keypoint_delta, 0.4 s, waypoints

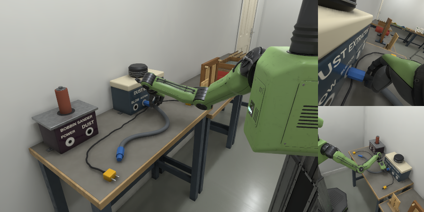R -35 515 1084, -21 97 14, 67 4 74, 17, tips 21 33 123, 28 65 125, 8 66 126, -10 43 55. Base. Camera 556, 0 43 90, 100 1 0

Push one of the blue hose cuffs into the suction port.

R492493508505500509484500487t503548470i491472488m496472485r500499501 B500500499
